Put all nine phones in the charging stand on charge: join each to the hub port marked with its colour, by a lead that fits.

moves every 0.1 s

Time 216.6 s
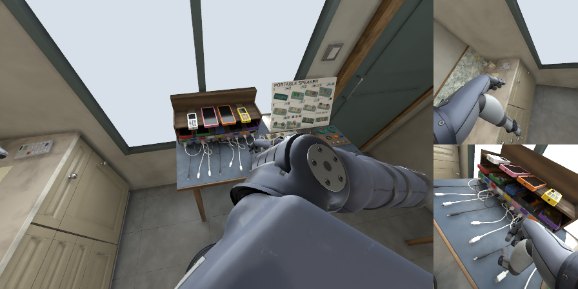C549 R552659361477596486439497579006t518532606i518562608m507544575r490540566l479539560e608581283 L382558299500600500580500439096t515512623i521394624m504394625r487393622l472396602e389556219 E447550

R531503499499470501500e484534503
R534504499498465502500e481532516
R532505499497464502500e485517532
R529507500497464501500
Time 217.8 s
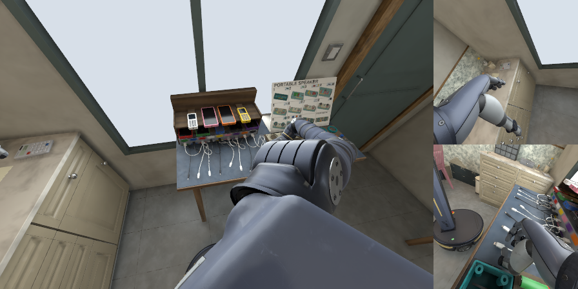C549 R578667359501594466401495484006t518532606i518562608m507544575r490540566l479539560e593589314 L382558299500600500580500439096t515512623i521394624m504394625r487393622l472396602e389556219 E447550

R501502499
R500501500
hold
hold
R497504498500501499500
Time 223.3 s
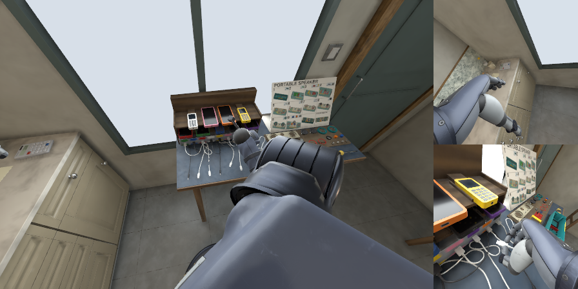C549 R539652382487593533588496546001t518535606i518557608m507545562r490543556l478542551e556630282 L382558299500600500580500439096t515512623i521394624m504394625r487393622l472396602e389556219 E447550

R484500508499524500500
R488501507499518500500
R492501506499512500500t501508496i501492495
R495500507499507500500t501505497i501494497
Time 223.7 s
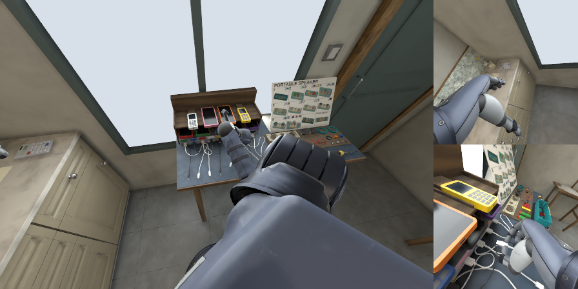C549 R534653385497594535598496519001t518535606i518557608m507545562r490543556l478542551e541631292 L382558299500600500580500439096t515512623i521394624m504394625r487393622l472396602e389556219 E447550

R497500507
R499500506
R499500505500500500500i501495497
R500500503
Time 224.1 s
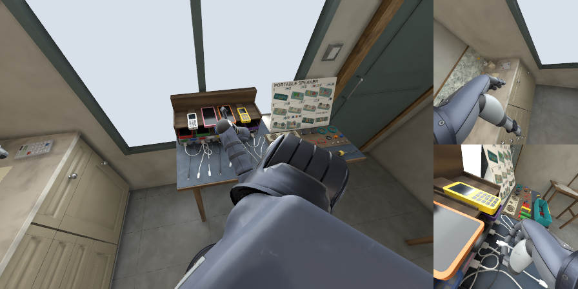C549 R533653388498594534599496517001t519535606i518557608m507545562r490543556l478542551e539630295 L382558299500600500580500439096t515512623i521394624m504394625r487393622l472396602e389556219 E447550

hold
hold
R500500500
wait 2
R498500507500501500500
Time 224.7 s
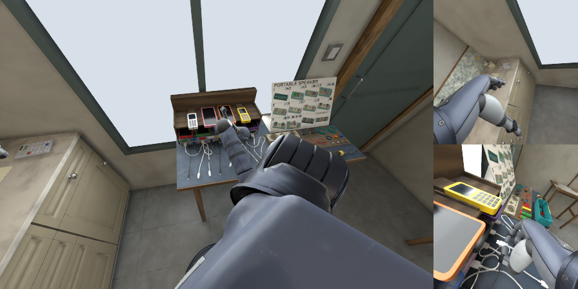C549 R533653389498594534599496517001t519535606i518557608m507545562r490543556l478542551e539630295 L382558299500600500580500439096t515512623i521394624m504394625r487393622l472396602e389556219 E447550

R497500514
R498500514500501500500
R499500510
R499499506
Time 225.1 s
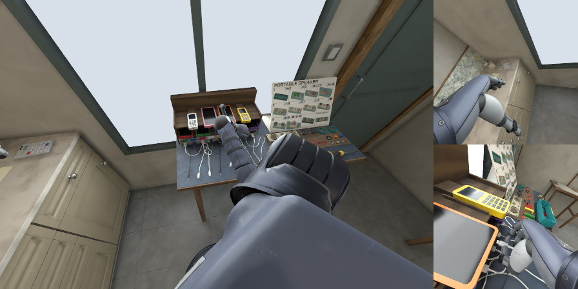C550 R532653394498594534599496515001t519535606i518557608m507545562r490543556l478542551e536629300 L382558299500600500580500439096t515512623i521394624m504394625r487393622l472396602e389556219 E447550

R499499503
R499499503
R499500503
R499500503
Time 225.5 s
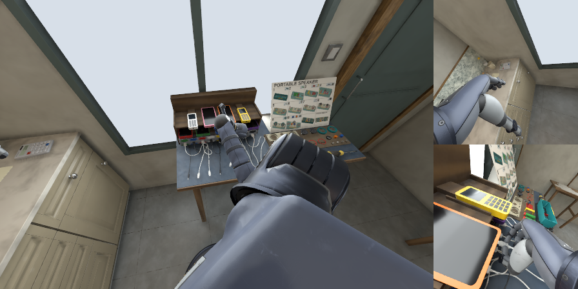C549 R532653396498594534599496515001t519535606i518557608m507545562r490543556l478542551e536629302 L382558299500600500580500439096t515512623i521394624m504394625r487393622l472396602e389556219 E447550

R499500503
Rt501507498i501493497
R500500502t501508497i501492496
Rt501509496i502491495
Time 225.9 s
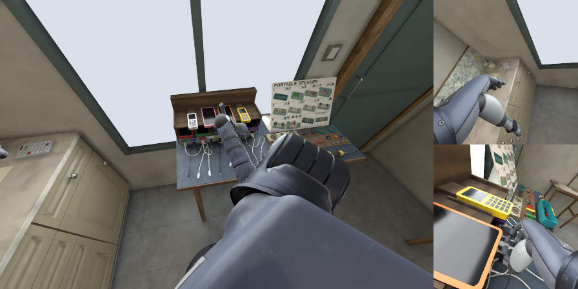C549 R532653396498594534599496515001t518535606i518557609m507545562r490543556l478542551e535628302 L382558299500600500580500439096t515512623i521394624m504394625r487393622l472396602e389556219 E447550

Rt502510495i502490494
Rt502514493i503487492m500500501r500500501
Rt503521487i504480486
Rt504524484i506478483
R499499502500501500500i506477482
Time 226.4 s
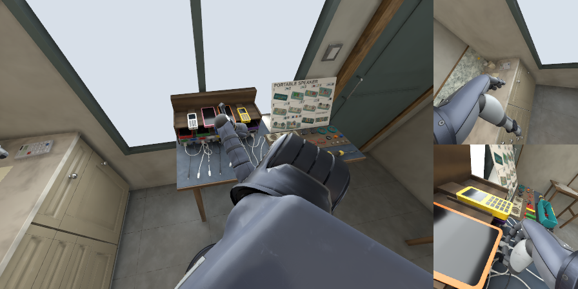C549 R532653396498594534599496515001t518536606i518557609m507545563r490543556l478542551e535628302 L382558299500600500580500439096t515512623i521394624m504394625r487393622l472396602e389556219 E447550

R499499503t504524483m500500499r500500499
R499499504500501500500
R499499505501502500500
R499499506501502500500
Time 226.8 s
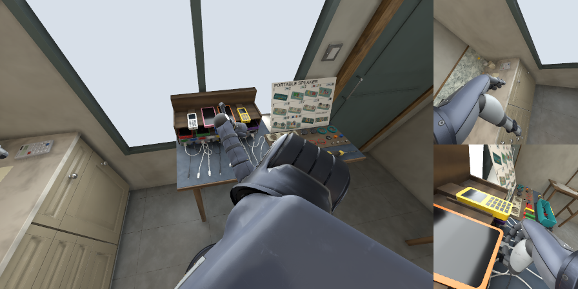C549 R531652397499594534599497513001t518536606i518558609m507545563r490543556l478542551e534628303 L382558299500600500580500439096t515512623i521394624m504394625r487393622l472396602e389556220 E447550

R498499506500502500500
R498499506
R499500506500501500500
R499500505
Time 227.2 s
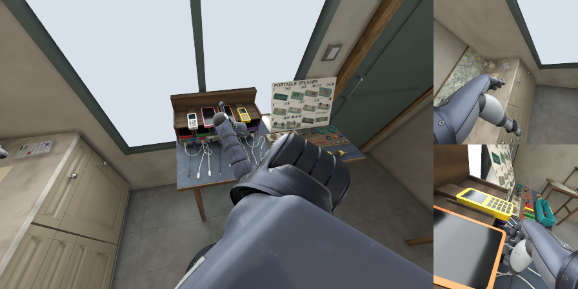C549 R531652398500594534599496511000t518536606i518558609m507545562r490543556l478542551e533628305 L382558299500600500580500439096t515512623i521394624m504394625r487393622l472396602e389556219 E447550

R498500505501501500500
hold
hold
R499500503t504519489i505481487
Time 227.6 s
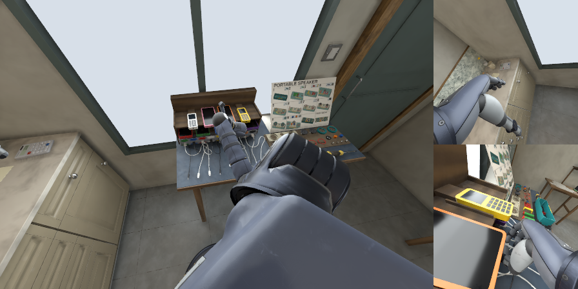C549 R531653398500594535600496509000t517536606i518558609m507545562r490543556l478542551e532628305 L382558299500600500580500439096t515512623i521394624m504394625r487393622l472396602e389556220 E447550

R499500502t501507497i501493497
R499500500t500499500i500501500
R499499499t500498500i500502500
R500498498t500496500i499504500
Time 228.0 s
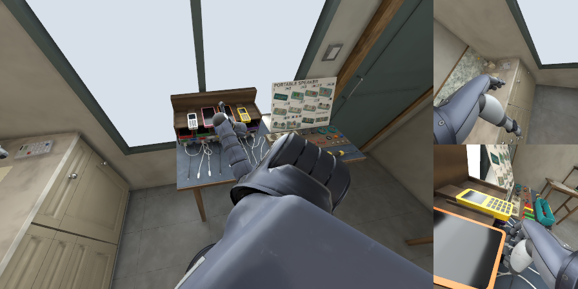C549 R531652397500594535599496509003t517535606i518560609m507545562r490543556l478542551e533628304 L382558299500600500580500439096t515512623i521394624m504394625r487393622l472396602e389556219 E447550

R501496496t500495500i499504499
R502495492i499504499m500499505r500498504l500499504
R502496489i500502499m500499506r500499504l500499503e507503494
R503497485500497500500i500500499m500500507r500498507l501498506
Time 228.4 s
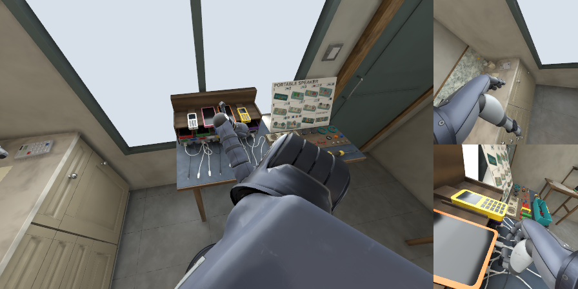C549 R532650394500594535599496510008t517531606i518564608m507544568r490541560l478541554e534628302 L382558299500600500580500439096t515512623i521394624m504394625r487393622l472396602e389556219 E447550

R503497482500493500500m500500506l500499503
R503497480499484500500m500500505r500500503l500500503
R504498481499474500500r500500502l500500502
R505499481500467500500r500500502l501499502e548498466
